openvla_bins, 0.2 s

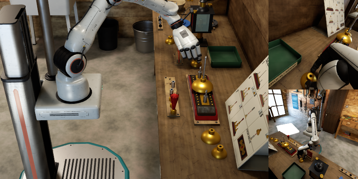R 334 -172 2006, 35 70 62, 33 53 -78, 16, tips 21 40 176, 22 92 178, 9 61 106, -14 57 94, -31 56 85. Base. Camera 1040, -1 -82 -57

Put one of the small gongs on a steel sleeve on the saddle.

129 129 129 128 128 128 18 128 130 128 128 126 128 128 128 128 128 128 128 128 128 128 128 128 128
